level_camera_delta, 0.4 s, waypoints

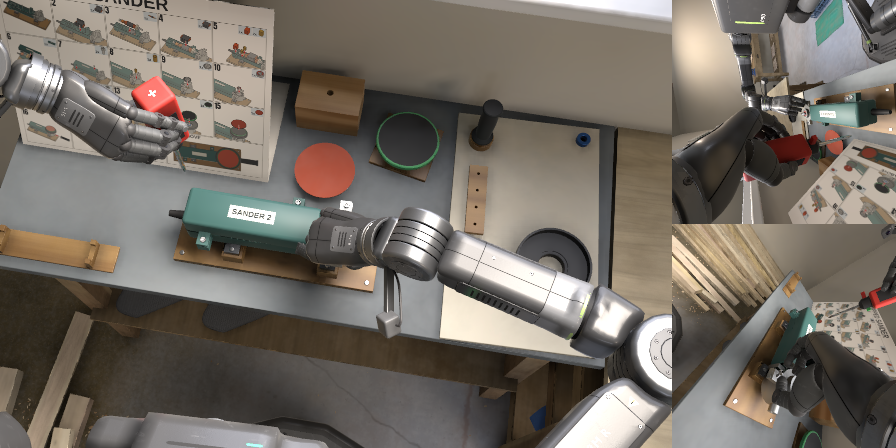R 4 1045 356, 4 97 25, -99 -1 16, 8, tips 18 31 107, 18 64 108, 6 43 74, -10 40 66, -22 40 58. L -228 860 468, 57 69 45, -60 -2 80, 36, tips 15 -22 124, 22 -72 126, 4 -72 125, -12 -72 121, -27 -88 110. Base. Camera 1143, 0 93 36, 100 0 0

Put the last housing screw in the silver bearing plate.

R500492499500500500501t500500500i500500500m500500500r500500500l500499501 L500499500500500500485t502459483i499524493m500514496r500506498l500500500 B500500500
